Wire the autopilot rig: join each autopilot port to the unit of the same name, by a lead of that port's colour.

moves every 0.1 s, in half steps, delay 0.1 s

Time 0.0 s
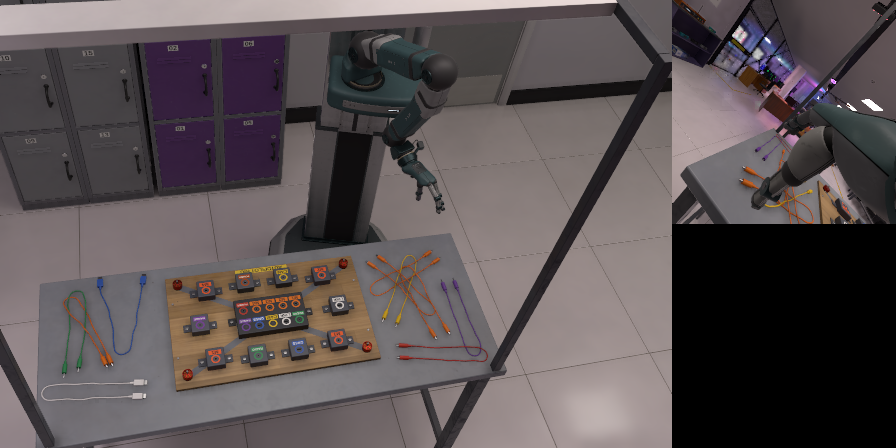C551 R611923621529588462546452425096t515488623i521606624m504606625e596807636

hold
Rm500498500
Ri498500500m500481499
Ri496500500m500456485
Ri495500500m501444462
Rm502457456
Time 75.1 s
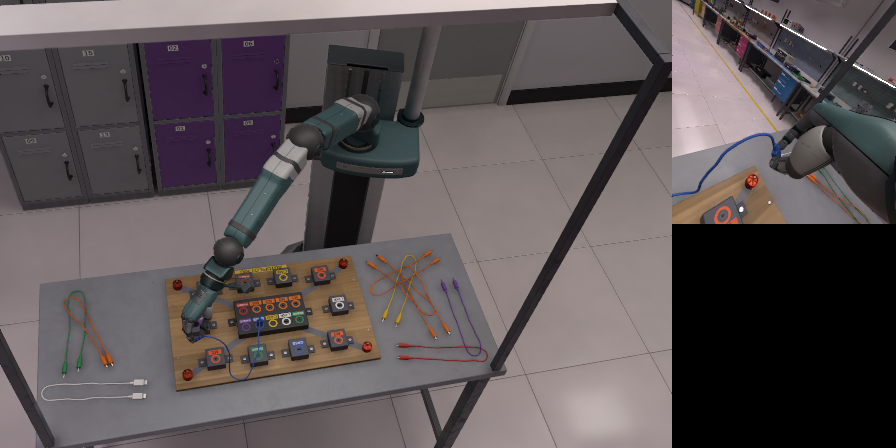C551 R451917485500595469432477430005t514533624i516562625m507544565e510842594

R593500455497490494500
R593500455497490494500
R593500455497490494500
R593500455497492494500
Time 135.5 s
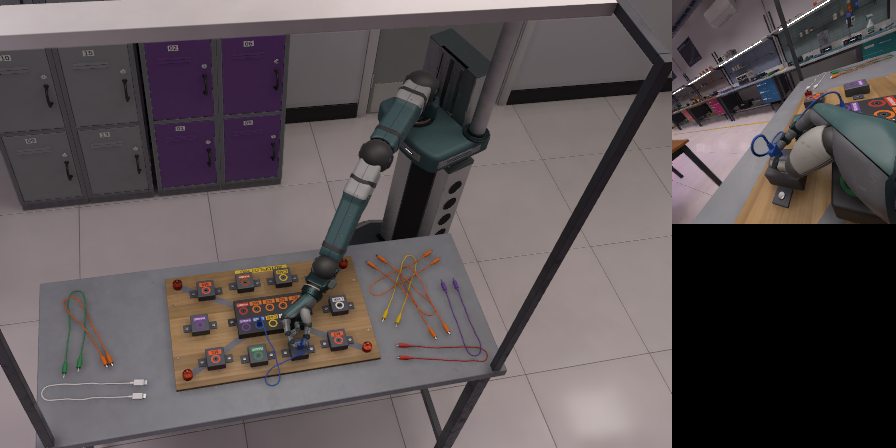C551 R515949504521544413403497475004t515533625i517559625m506545563e562876620

R496512495
R497512494
R500512493
R502514497
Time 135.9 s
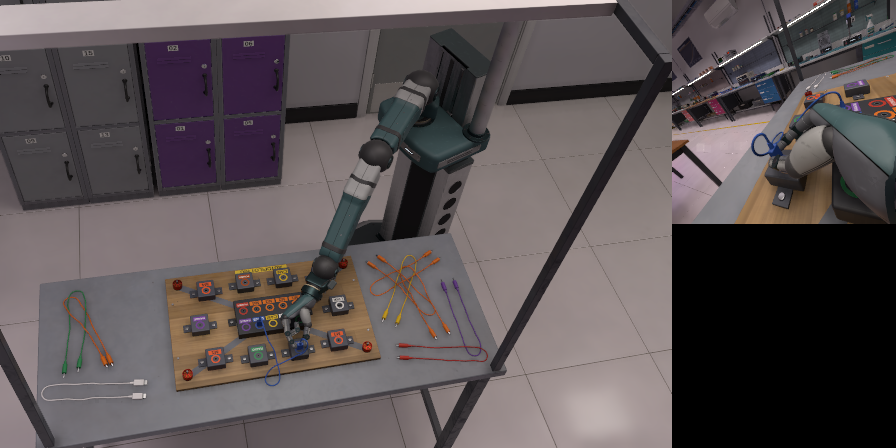C551 R515949504521544413403497475004t515533625i517559625m506545563e562877620

R502514501
R500514500
R497514498
hold
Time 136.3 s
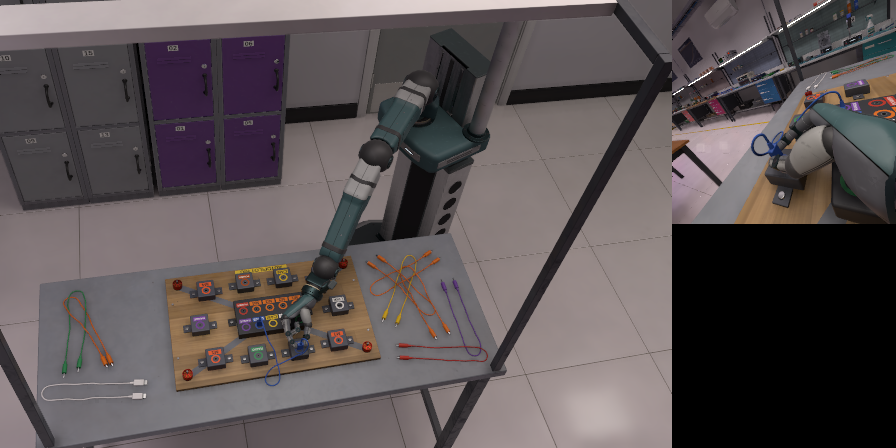C551 R515949504521543412403497475004t515533624i517559625m506545563e562876620

hold
R498516496t502532486i504473487
R496516495t502533485i504473486
R495518493
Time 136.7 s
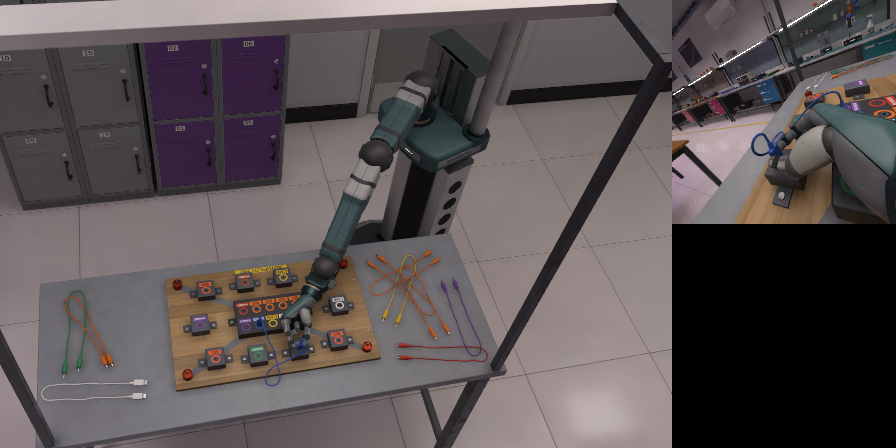C551 R515949504521543412403497475004t515533624i517559625m506545563e562877620

R496520491
R497520494
R497522498t503532486i504471486
hold
